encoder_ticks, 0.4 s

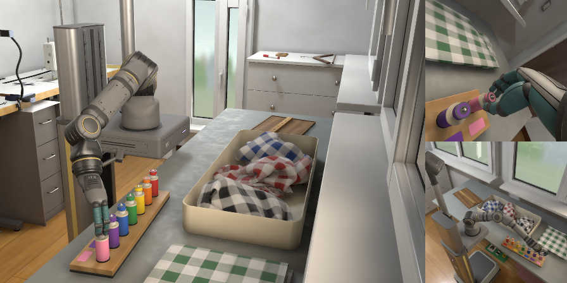R joints 59 67 -39 55 76 43 -63, 260 -608 100, 3 -4 -100, 62 -79 5, 21, tips 13 22 105, 20 56 105, 5 54 106. Torso joints 552. Base. Camera 724 -1328 580, -27 91 -32, 95 30 2
2715,2812,1601,2676,2918,2537,1332,21,13,22,105,20,56,105,5,54,106,552,0,0,2048

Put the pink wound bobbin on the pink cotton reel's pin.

2700,2780,1563,2673,2900,2577,1369,34,13,15,105,20,62,105,5,63,106,552,0,0,2048
